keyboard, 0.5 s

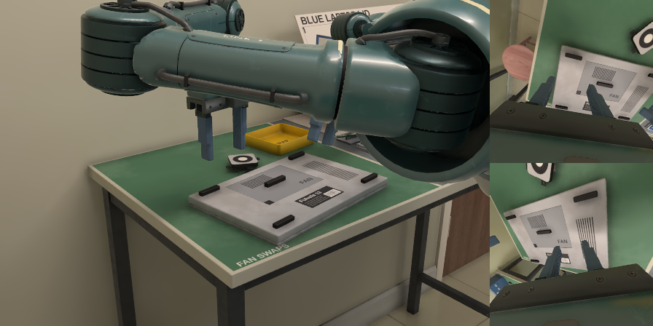R 139 338 996, -28 92 -28, 65 40 65, 39. L -41 310 871, 0 100 0, 71 0 71, 62. Base. Camera 425, -1 36 93, 100 2 0

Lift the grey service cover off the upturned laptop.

R> a16 f28 w8 k4 j4 x39 L> d77 f42 w51
